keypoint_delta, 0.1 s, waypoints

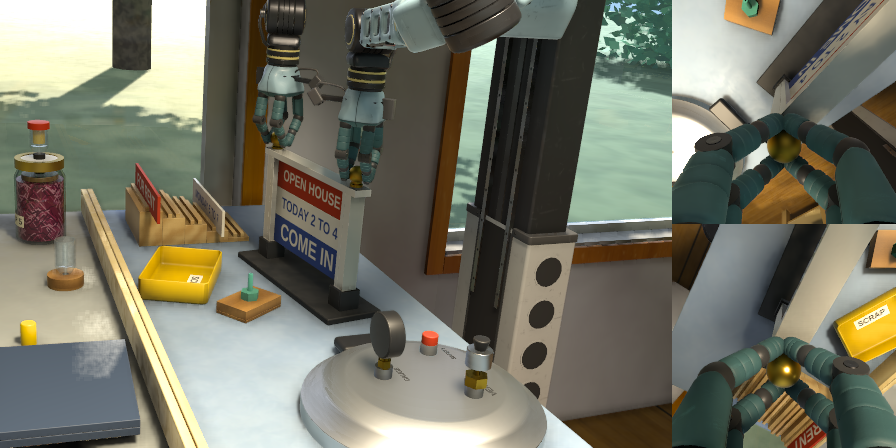R -82 313 1500, 0 100 1, -53 1 -85, 0, tips 19 -6 131, 19 6 132, -19 7 131, -19 -6 131. L 60 312 1270, 0 100 0, 29 0 96, 0, tips 19 6 131, 19 -7 131, -19 -6 131, -19 7 131. Base. Camera 556, 2 30 95, 100 -8 0

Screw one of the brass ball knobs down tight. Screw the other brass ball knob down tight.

R500499501505500493493500504t500506497i500491496m500493497r500507497 L500499500507501496493501504t500496498i500508497m500506497r500493497 B500500500
